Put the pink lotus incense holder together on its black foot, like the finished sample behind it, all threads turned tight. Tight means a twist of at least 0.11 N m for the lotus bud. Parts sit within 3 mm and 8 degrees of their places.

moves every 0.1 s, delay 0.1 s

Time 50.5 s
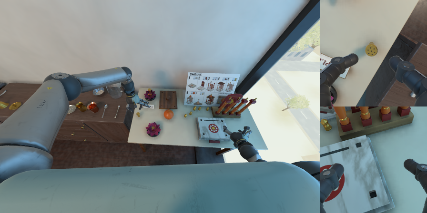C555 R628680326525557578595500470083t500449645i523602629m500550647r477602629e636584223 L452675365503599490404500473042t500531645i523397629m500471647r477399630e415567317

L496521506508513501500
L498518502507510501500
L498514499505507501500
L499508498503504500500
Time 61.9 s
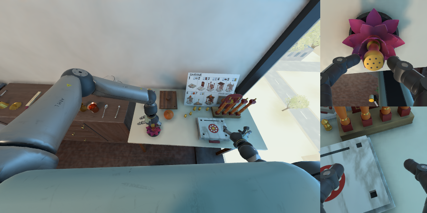C555 R628681326525557578595500470083t500449645i523602629m500550647r477602629e636584223 L486681333499600500600501496036t500528645i523397629m500474647r477397629e426568320

L499499499500446499500
L499500499500445500500e496513496
L499500499500445500500e498509497
L499500499501446499500
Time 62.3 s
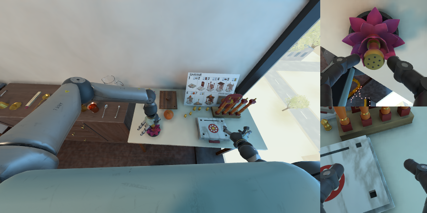C555 R628680326525557578595500470083t500449645i523602629m500550647r477602629e636584223 L486681333500600500571500570036t500528645i523397629m500474647r477397629e424573318

L499499499501446499500
L499500498500445500500
L499499499500446500500
L499500499500445499500e499513495
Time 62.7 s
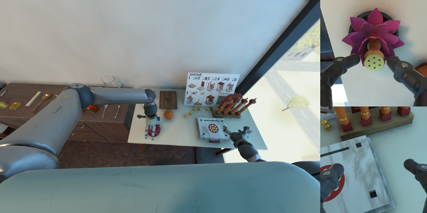C555 R628680326525557578595500470083t500449645i523602629m500550647r477602629e636584223 L486681333500600500498500600036t500528645i523397629m500474647r477397629e421580315

L499500499500445499500e500506498
L499500499500445500500e502498501
L499499499501446500500e502499501
L499499499501447499500e501499501
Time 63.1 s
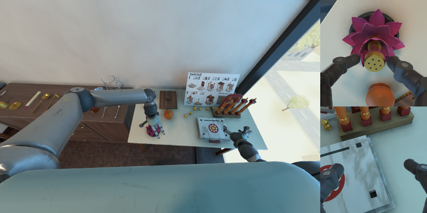C555 R628680326525557578595500470083t500449645i523602629m500550647r477602629e636584223 L486681334500600500425499566036t500528645i523397629m500474647r477397629e421581314

L499499498500446499500e501501500
L499499499500445499500e502498501
L499500499500445499500e502499501
L499499499500446499500e502500501
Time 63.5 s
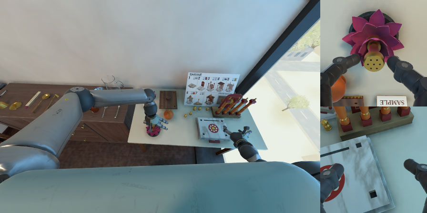C555 R628680326525557578595500470083t500449645i523602629m500550647r477602629e636584223 L486681333500600501400500491036t500528645i523397629m500474647r477397629e421581315

L500499499500446499500e501501500
L500499499500446500500e502500500
L499499499500446500500e502503499
L499499499501446499500e501501500
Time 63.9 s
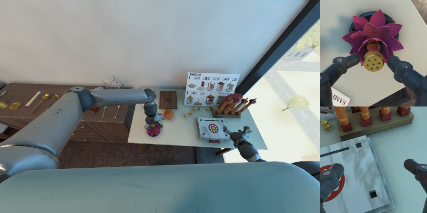C555 R628680326525557578595500470083t500449645i523602629m500550647r477602629e636584223 L486681333500600500438500421036t500528645i523397629m500474647r477397629e421581314

L498500499501449499500
L499499499500468500500
hold
L500499499500499500500
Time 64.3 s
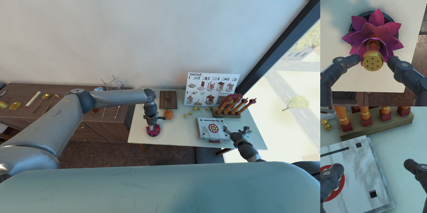C555 R628680326525557578595500470083t500449645i523602629m500550647r477602629e636584223 L486681334499600500493500400036t500528645i523397629m500474647r477397629e421583314

hold
Lt500499500m500502500
L499499499500500499500t500496500m500505500
L498499500
Lt500496500m500505500
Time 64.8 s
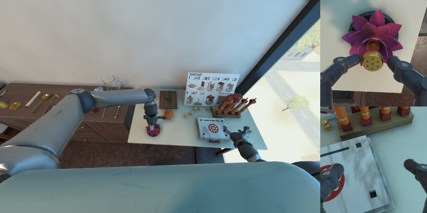C555 R628680326525557578595500470083t500449645i523602629m500550647r477602629e636584223 L486681334500600500493500400032t500526645i523397629m500476647r477397629e420583314

L499499499t500496500m500505500
Lt500496500m500501500
Lt500496500
Lt500497499m500507498
Lt500490497i500503503m500520493r500504503
Lt500483493i500506505m500531486r500506505
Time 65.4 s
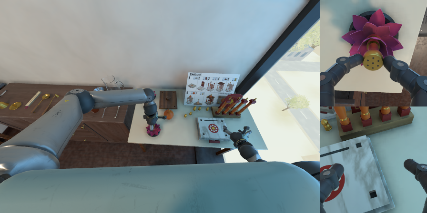C555 R628680326525557578595500470083t500449645i523602629m500550647r477602629e636584223 L486680334500600500493500400026t500522645i523397629m500478647r477397629e420583314

L499499499500504500500t500480492i500506505m500533484r500506505e502496502
L499499498500524500500t500480491i500506505r500506505e503490505
L499499498500546500500i500506505r500506505
L499500499500556500500t500480492i500506505r500507505
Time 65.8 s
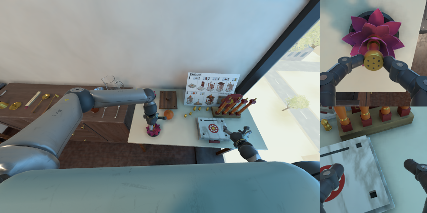C555 R628680326525557578595500470083t500449645i523602629m500550647r477602629e636584223 L486681334500600500469500405022t500521644i523404635m500481646r477404635e421579315

L499501499500558500500i500506504r500507505
L499501499500558500500e508484507
L500501499501558500500i500503502r500505503
L500501499501558501500i500505503
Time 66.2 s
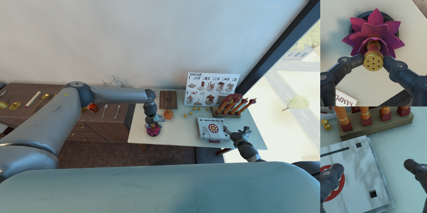C555 R628680326525557578595500470083t500449645i523602629m500550647r477602629e636584223 L486681334501600500408501462022t500521644i523411639m500481646r477411640e423573318

L500501499500558501500e511482507
L499501499500558501500r500503501
L499501499500559500500
L499500499500558500500i500502501r500503502
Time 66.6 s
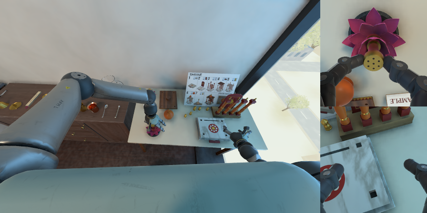C555 R628680326525557578595500470083t500449645i523602629m500550647r477602629e636584223 L486681334500600501407500537022t500521644i523415642m500481646r477415642e426567320

L499500499500558501500i500502501r500505502e515482505
L500501500501558501500
L500500500501558500500i500502501r500502501
L499500500500558500500i500502501r500502501e509491502
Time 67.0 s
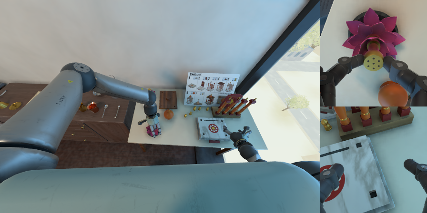C555 R628680326525557578595500470083t500449645i523602629m500550647r477602629e636584223 L486681334500600500479500598022t500521644i523416643m500481646r477421645e432558322

L499501500500557501500e503500500
L499500500501558501500e498504499
L499500500501558500500i500502501e500502500
L499501500501559500500e501500500
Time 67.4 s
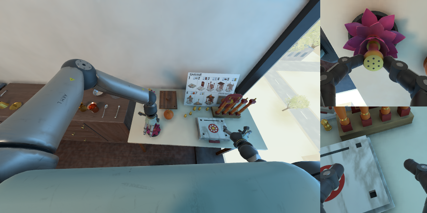C555 R628681327525557578595500470083t500449645i523602629m500550647r477602629e636584223 L486681334500600500561500579022t500521644i523418644m500481646r477422645e432558322

L499500500501558500500e501501500
L500501500500558501500e503501500
L500501500500558501500e502502500
L499500500501559500500e500500500
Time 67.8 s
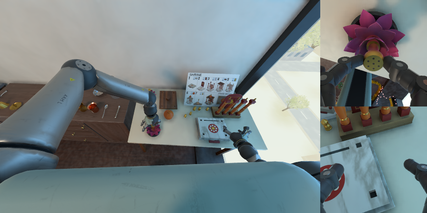C555 R628680327525557578595500470083t500449645i523602629m500550647r477602629e636584224 L486681334500600500600500504022t500521644i523419644m500481646r477422645e433557323

L499501500501557500500e500502500
L500501500500558500500e503498500
L500500500500554500500
L500500500500534500500
